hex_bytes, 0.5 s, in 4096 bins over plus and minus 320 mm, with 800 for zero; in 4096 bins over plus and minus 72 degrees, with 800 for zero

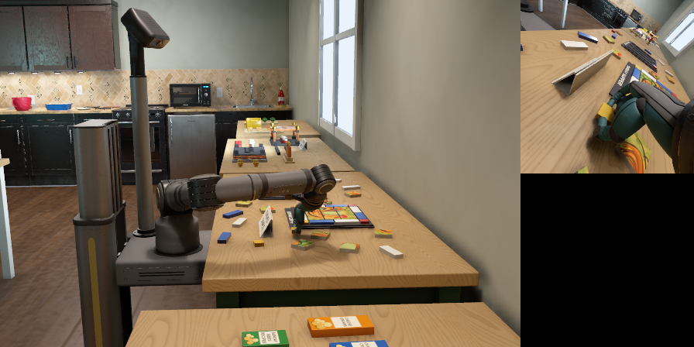R 97 463 1491, -24 97 -1, -5 0 100, 12, tips 14 22 90, 14 57 91, 5 37 58. Base. Camera 476, 0 19 98, 100 1 0

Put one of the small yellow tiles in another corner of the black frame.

863AA57647FF7FD814FFF8008008008008008008008007ED800800800
